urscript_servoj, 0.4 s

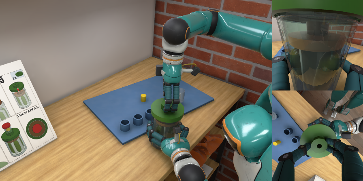R joints 77 62 -55 125 93 -98 -32, 355 -166 174, 0 0 -100, -37 93 -1, 39, tips 0 -26 146, 12 30 146, -12 29 146. L joints 16 8 -51 102 23 -12 79, 362 -186 64, 51 -86 -3, -86 -51 1, 80, tips 0 47 144, 12 -50 146, -12 -50 146. Torso joints 486. Base. Camera 265 471 609, 25 -81 -53, -95 -31 2
servoj([1.3410, 1.0750, -0.9672, 2.1811, 1.6181, -1.7112, -0.5629]) # right
rq_move(177) # right
set_thumb([0.000, -0.026, 0.146]) # right
set_index([0.012, 0.030, 0.146]) # right
set_middle([-0.012, 0.029, 0.146]) # right
servoj([0.2846, 0.1480, -0.8826, 1.7781, 0.4088, -0.2136, 1.3852]) # left
rq_move(94) # left
set_thumb([0.000, 0.047, 0.144]) # left
set_index([0.012, -0.050, 0.146]) # left
set_middle([-0.012, -0.050, 0.146]) # left
set_torso([0.486])
set_base([0.000, 0.000, 0.0000])

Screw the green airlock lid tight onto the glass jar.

servoj([1.3494, 1.0960, -0.9918, 2.1822, 1.6242, -1.6792, 0.3001]) # right
rq_move(211) # right
set_thumb([0.000, -0.021, 0.145]) # right
set_index([0.012, 0.030, 0.147]) # right
servoj([0.2823, 0.1446, -0.8771, 1.7879, 0.4061, -0.2313, 1.3866]) # left
rq_move(123) # left
set_thumb([0.000, 0.008, 0.136]) # left
set_index([0.012, -0.012, 0.141]) # left
set_middle([-0.012, -0.013, 0.141]) # left
set_base([0.000, 0.000, -0.0001])
